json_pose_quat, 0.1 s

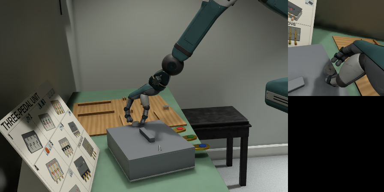R 342 574 874, -19 22 -96, 76 65 0, 37, tips 15 21 125, 24 73 126, 7 73 125. Base. Camera -713 863 1261, 92 -28 -27, -30 -95 -4
{"arm": {"position": [0.342, 0.574, 0.874], "rotation": [0.132, -0.416, -0.898, -0.062], "gripper": 0.037, "thumb": [0.015, 0.021, 0.125], "index": [0.024, 0.073, 0.126], "middle": [0.007, 0.073, 0.125]}, "base": [0.000, 0.000, 0.000]}

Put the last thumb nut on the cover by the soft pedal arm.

{"arm": {"position": [0.370, 0.550, 0.885], "rotation": [0.118, -0.429, -0.894, -0.056], "gripper": 0.040, "thumb": [0.015, 0.019, 0.125], "index": [0.024, 0.074, 0.126], "middle": [0.007, 0.074, 0.125]}}
